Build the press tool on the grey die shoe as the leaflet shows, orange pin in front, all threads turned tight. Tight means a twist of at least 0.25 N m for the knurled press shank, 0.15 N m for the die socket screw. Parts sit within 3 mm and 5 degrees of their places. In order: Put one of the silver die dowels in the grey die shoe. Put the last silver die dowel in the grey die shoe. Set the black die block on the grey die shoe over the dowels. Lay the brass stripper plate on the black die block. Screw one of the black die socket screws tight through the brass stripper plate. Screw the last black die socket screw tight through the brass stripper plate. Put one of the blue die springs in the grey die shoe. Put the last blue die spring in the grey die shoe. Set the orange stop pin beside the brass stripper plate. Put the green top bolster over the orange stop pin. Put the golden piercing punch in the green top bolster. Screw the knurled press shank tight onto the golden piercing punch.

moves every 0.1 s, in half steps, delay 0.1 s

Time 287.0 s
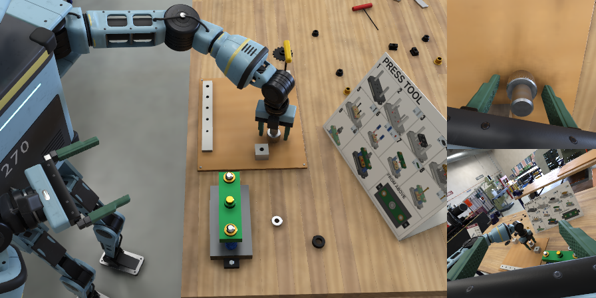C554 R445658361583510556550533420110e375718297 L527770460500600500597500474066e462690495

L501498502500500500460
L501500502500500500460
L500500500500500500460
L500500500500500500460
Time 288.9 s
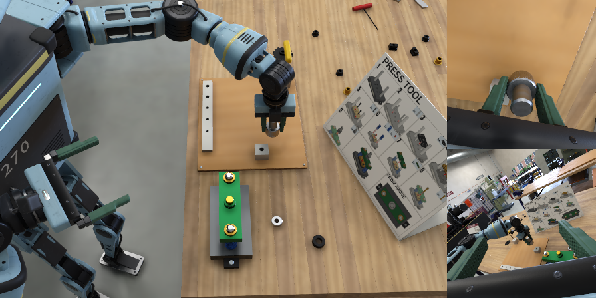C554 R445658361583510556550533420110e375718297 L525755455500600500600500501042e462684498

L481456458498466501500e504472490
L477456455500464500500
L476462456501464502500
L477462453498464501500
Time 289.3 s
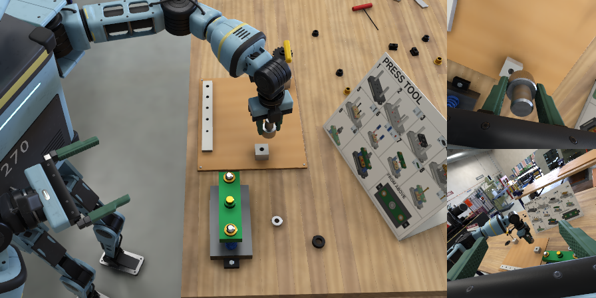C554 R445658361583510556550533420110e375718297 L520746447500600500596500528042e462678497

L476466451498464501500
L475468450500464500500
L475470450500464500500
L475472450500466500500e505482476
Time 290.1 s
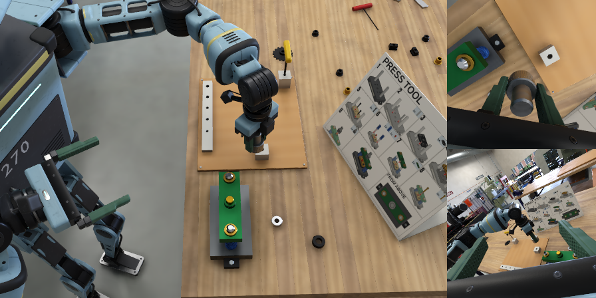C554 R445658361583510556550533420110e375718297 L510733425500600500567500574042e464671487

L474482448500464500500e504490466
L476478445498466501500e501486465
L471486445498466501500
L473486444500464500500
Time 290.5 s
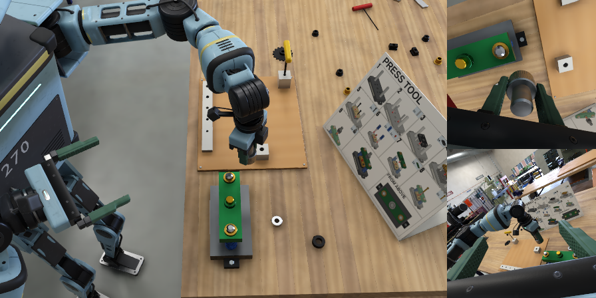C554 R445658361583510556550533420110e375718297 L504729413500600500545500589042e465669480

L474490446500464500500
L473492444498464501500
L471498445498464501500
L472504447500466500500e495496457
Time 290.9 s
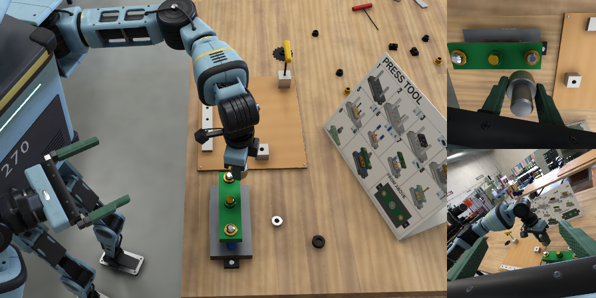C554 R445658361583510556550533420110e375718297 L498727401500600500519500598042e465668470

L476516451500468500500e494500459
L481522458499470498500
L488528477500478500500
L496526491498486501500
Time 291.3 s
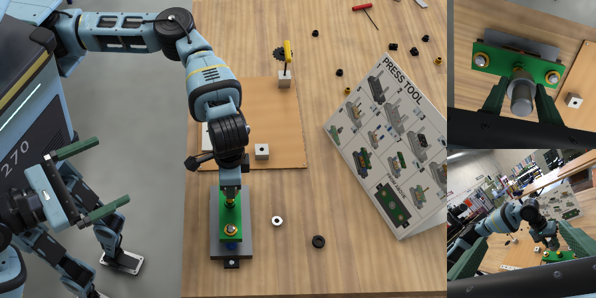C554 R444658361583510556550533420110e375718297 L493730390500600500494500600042e464669461

hold
L500502500500498500500
L498498501
hold
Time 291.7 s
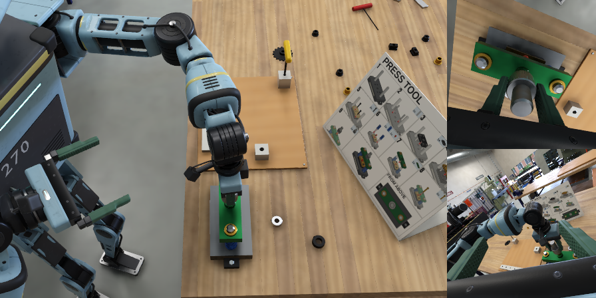C554 R445658361583510556550533420110e375718297 L493734389500600500487500599042e464671460

L501500502
L501506502
L500514500
L500518500
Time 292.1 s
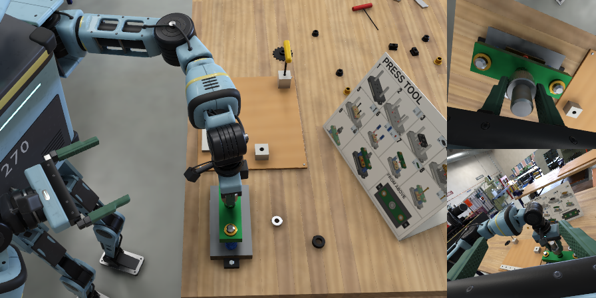C554 R445658361583510556550533420110e375718297 L493735389500600500487500599042e464671460

L500516500
L500516500
L500518500
L500516500
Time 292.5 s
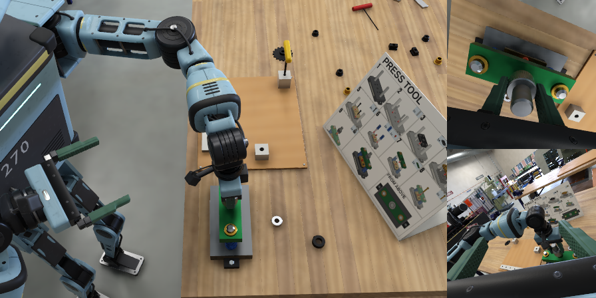C554 R445658361583510556550533420110e375718297 L493739389500600500487500599042e464674460

L500512500
hold
hold
hold
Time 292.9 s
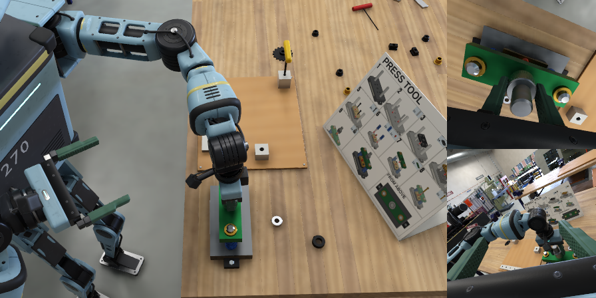C554 R444658361583510556550533420110e375718297 L493741389500600500487500599042e464675460

L497504499500544500500e501498502
L497504499500588500500
L497504499500604500500
L499504498500606500500e501504502
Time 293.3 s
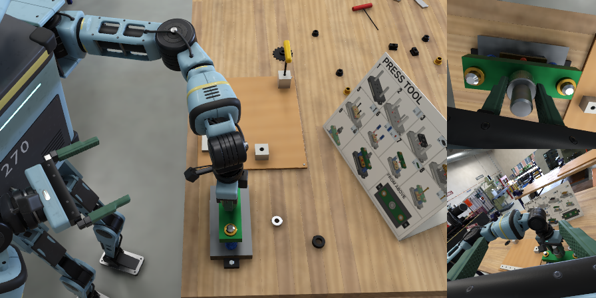C554 R445658361583510556550533420110e375718297 L493741389500600500519500598042e464675460

L499504498500606500500
L497504499502606499500
L497504499501606497500e500502500
L497504499502606499500
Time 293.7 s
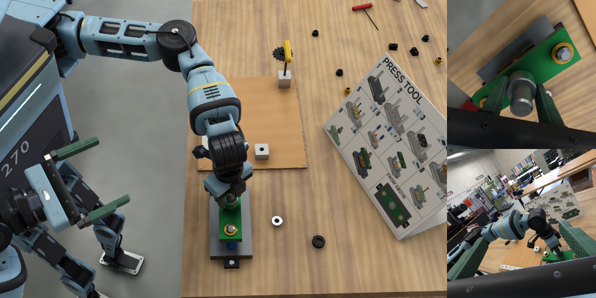C554 R445658361583510556550533420110e375718297 L493741389500600500583500555042e464676460

L497504499502604499500
L497504499502606499500e500502500
L499504498502606499500
L499504498502606499500
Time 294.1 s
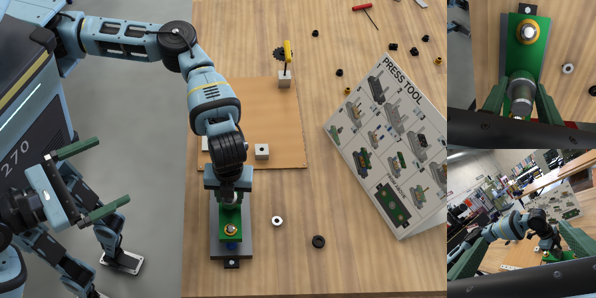C554 R445658361583510556550533420110e375718297 L493741389500600500598500480042e464676460

L497504499502604499500e500502500
L497504499501606497500
L497504499501608497500
L497504499502606499500e500500500
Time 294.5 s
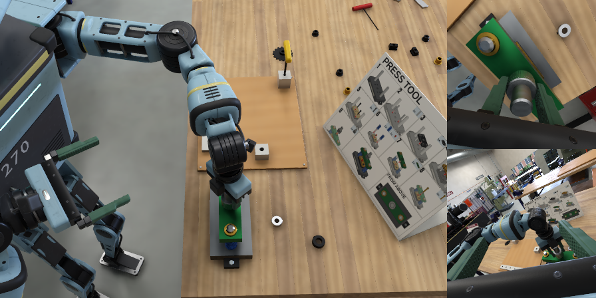C554 R445658361583510556550533420110e375718297 L493741389500600500555500416042e464677460

L497504499500604500500
L497504499500606500500
L497504499500606500500e500502500
L497504499500604500500
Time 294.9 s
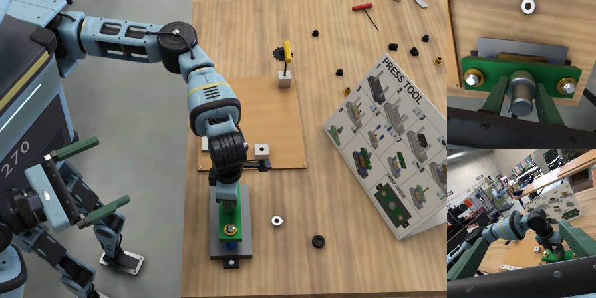C554 R445658361583510556550533420110e375718297 L493741389500600500478500402042e464677460

L497504499502606499500
L498502501502598499500
L498502501500564500500e501498502
hold
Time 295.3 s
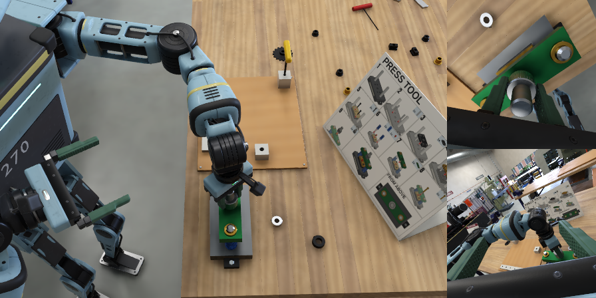C554 R445658361583510556550533420110e375718297 L493741389500600500417500445042e464678460

hold
hold
hold
L499500503500500500510
L499500503500500500509
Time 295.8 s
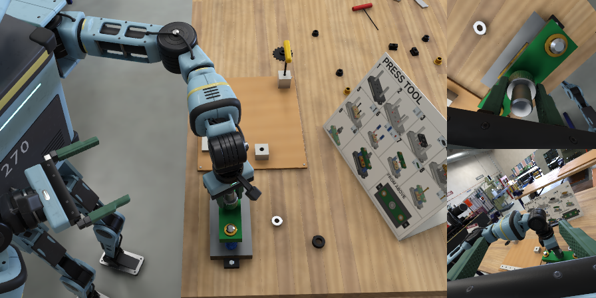C554 R445658361583510556550533420110e375718297 L493741389500600500412500453042e464677460

hold
hold
L500500500500492500500
L500500500500454500500
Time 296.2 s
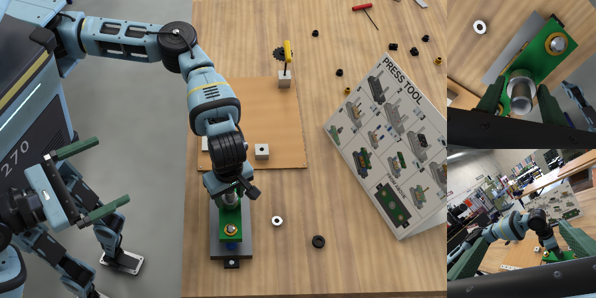C554 R444658361583510556550533420110e375718297 L492741389500600500412500453051e464677461

L500500500500414500500
L500500500498394501500e500496500
L500502500498392501500
L500500500500392500500
